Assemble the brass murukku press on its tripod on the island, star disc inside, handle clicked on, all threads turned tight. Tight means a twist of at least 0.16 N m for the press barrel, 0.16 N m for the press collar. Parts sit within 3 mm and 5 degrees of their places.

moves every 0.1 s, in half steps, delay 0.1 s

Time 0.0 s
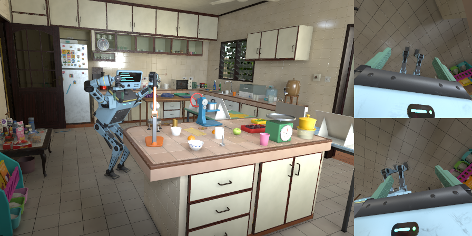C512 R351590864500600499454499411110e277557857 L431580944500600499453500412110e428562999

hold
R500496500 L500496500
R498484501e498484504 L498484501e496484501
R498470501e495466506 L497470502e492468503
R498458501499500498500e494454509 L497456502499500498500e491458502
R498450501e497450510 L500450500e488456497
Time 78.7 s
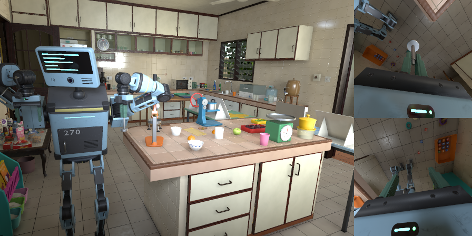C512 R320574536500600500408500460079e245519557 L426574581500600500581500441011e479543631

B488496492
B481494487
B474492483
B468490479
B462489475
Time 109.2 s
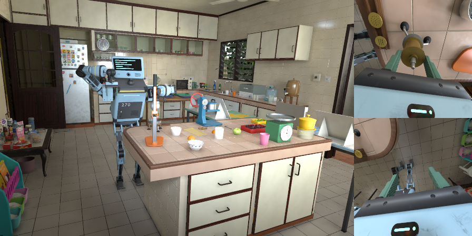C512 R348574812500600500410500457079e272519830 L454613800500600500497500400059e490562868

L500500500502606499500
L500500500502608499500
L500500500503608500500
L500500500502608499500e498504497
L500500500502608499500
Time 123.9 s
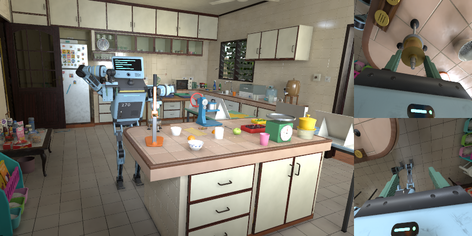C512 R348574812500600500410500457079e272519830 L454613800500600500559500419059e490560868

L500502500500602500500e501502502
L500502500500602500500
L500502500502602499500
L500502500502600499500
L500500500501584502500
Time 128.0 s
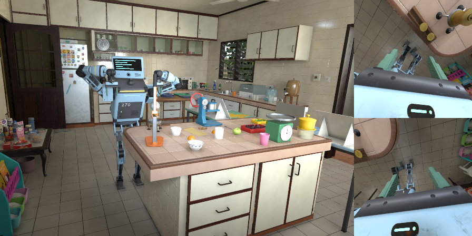C512 R348574812500600500410500457079e272519830 L454574861500600499443500418079e506546910

hold
B501502505
B504505513
L503500500 B507510523
B510514532
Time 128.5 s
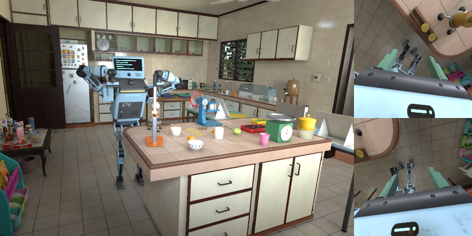C512 R354574811500600500411501454079e278519826 L458574863500600500446500416079e508546915

B512518541
B514521550
B515525557
B517527563
L503500500 B519530569
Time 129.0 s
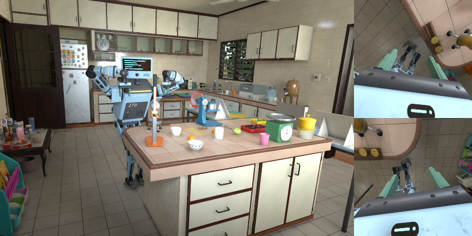C512 R388574809500600500422500438079e311519810 L480574881500600500463500407079e520546941

B520532574
B521534578
B521535580
B522536582
B522536582
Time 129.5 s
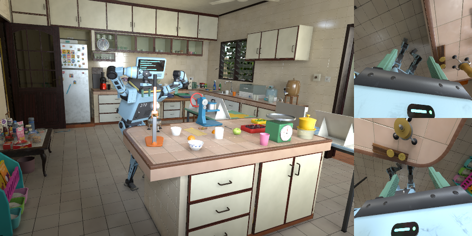C512 R439574819500600500443500418079e364519798 L506574914500600500492500400079e526546984

B521535580
B521534578
B520532575
B519530571
B517528566
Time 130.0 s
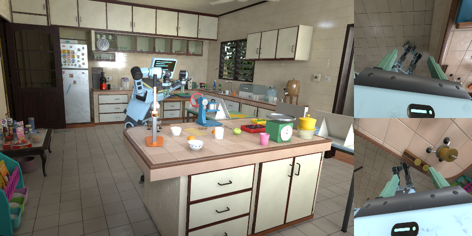C512 R484574843500600500469500405079e418519801 L521574954500600500521500402079e520546999

B516526559
B515522552
B513519544
B510515535
B507511526
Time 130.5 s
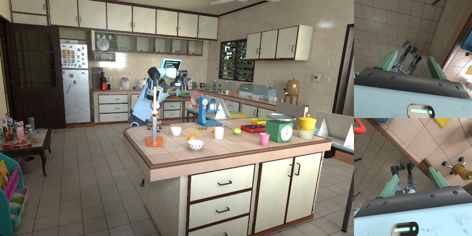C512 R507574864500600500486500401079e447519810 L524574979500600500537500407079e512546999

B505507517
hold
hold
hold
hold
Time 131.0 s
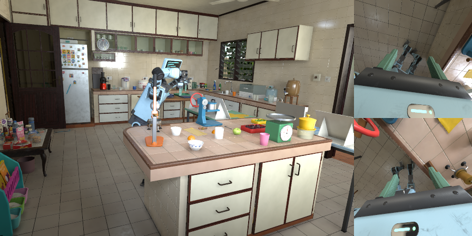C512 R512574869500600500490500400079e457519814 L524574984500600500541500409079e509546999

hold
hold
hold
hold
R512512489500498500500
R525526477500496500496
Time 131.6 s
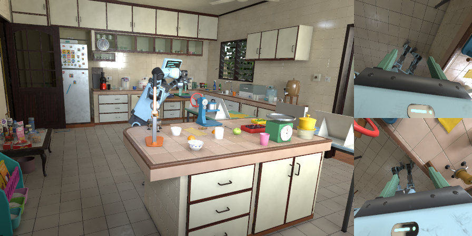C512 R512574869500600500490500400079e457519813 L524574985500600500541500409079e509546999

R542542462500494500500
R552554449500490500494
R560562443500490500500
R563564441499490498496
R563564441499488498500
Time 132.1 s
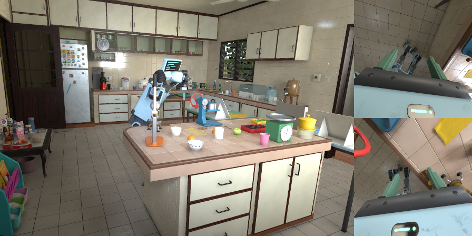C512 R523586859499600501497501400071e463525809 L524574985500600500541500409079e509546999

R563564441499488498496
R562564439499490498500
R562564439499490498496
R562562439499490498500
R562562439500488500495
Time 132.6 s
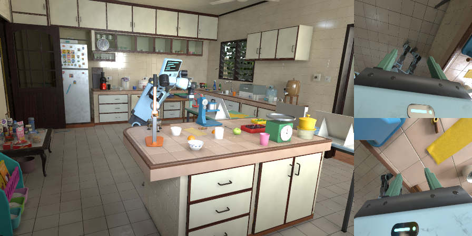C512 R542605841500600501508501400059e475536806 L524574985500600500541500409079e509546999

R565564440500488500500
R565564440499490498496
R565562440499490498500
R563562441499488498497
R559564445499490498500
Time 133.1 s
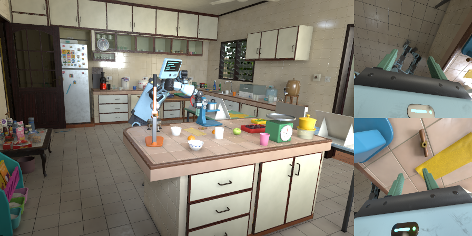C512 R558620827499600501518501402050e486544807 L524574985500600500541500409079e509546999

R553566451499492498500
R535562467499494498500
R517552485
R506532498
R501514502
